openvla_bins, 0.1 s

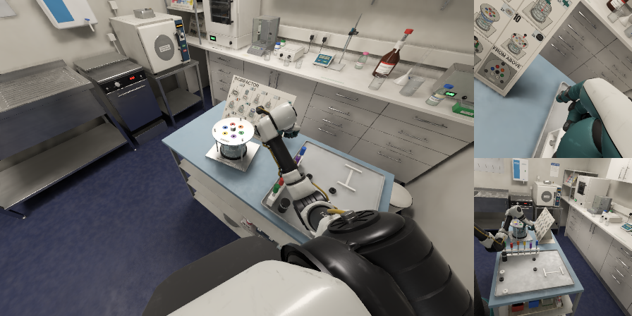R 207 -84 727, 1 64 77, 61 -61 50, 72, tips 15 -12 123, 15 106 124, 6 44 74, -10 40 66, -21 39 60. Base. Head -25 50. Camera 688, 0 -64 -77

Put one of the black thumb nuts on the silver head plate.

128 128 128 128 128 128 190 128 128 128 128 128 128 128 128 128 128 128 128 128 128 128 128 128 120 128 128
